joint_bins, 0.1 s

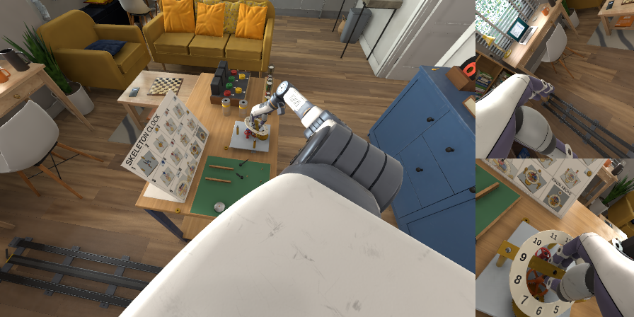R joints 10 55 6 45 92 -69 -80, 431 -639 101, -1 6 -100, 88 48 2, 0, tips 16 39 124, 24 55 125, 6 53 124, -10 43 56, -22 41 51. L joints 95 43 -68 113 68 -97 64, 539 151 523, 0 0 -100, -100 0 0, 96, tips 15 12 123, 21 -106 124, 4 -106 125, -13 -107 122, -28 -104 102. Torso joints 867. Base. Head -52 55. Camera 95 -56 767, 36 -45 -82, -78 -62 0

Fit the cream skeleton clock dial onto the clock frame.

130 127 127 125 127 128 126 0 128 128 128 128 128 128 128 128 128 128 128 128 128 128 128 128 128 128 128 128 128 128 255 128 128 128 128 128 128 128 128 128 128 128 128 128 128 128 128 128 128 128 128 128
